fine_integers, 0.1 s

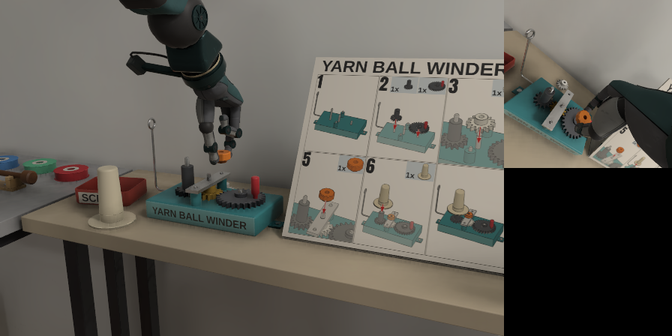R 618 -160 863, 0 0 -100, 95 -30 0, 13, tips 15 27 124, 16 65 125, 7 45 63. Base. Camera -150 -388 1062, 94 22 -27, 22 -97 -2
61791,-16007,86278,25362,18514,72,1315,1549,2680,12444,1556,6540,12527,686,4451,6324,0,0,0

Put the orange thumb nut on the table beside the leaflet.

58411,-19310,85584,25991,17617,70,0,1668,3712,12187,1636,5553,12281,688,4457,6320,-2,-1,2
